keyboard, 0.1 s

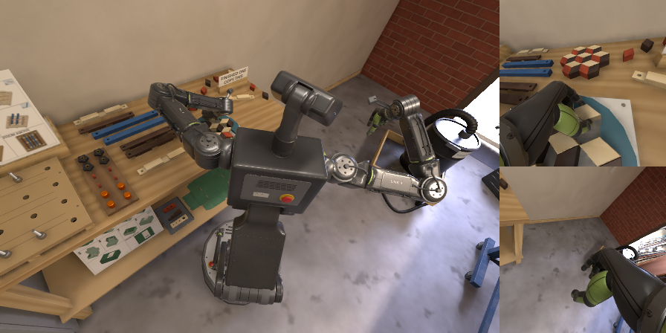R 613 610 740, -1 100 0, 33 0 94, 29, tips 15 16 124, 15 77 126, 7 43 74, -10 40 66, -22 39 59. L -90 850 978, 12 92 38, 95 0 -31, 17, tips 15 -25 124, 15 -69 125, 6 -45 63, -10 -43 56, -22 -42 51. Base. Camera 889, 11 79 61, 99 -14 0

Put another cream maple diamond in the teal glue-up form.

R> x1 L> x14 thumb 0 5 1 index -1 -5 1
